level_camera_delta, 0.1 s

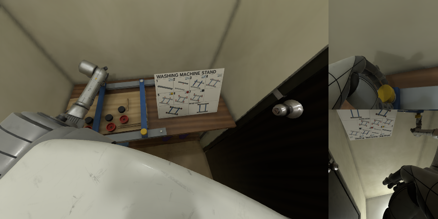R 282 527 -152, 49 -82 28, -60 -9 80, 104, tips 9 -10 133, 25 112 135, 7 113 135, -11 113 131. L -477 636 634, 1 100 0, 60 0 -80, 38, tips 14 -23 134, 25 -78 136, 7 -77 135, -11 -44 71. Base. Camera 719, 0 85 53, 100 0 0

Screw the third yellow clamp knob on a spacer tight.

R500500500t500500500i500500500m500500500r500500500 L500501501500445502501t500501500i500500500m500500500r500500501 B500500500
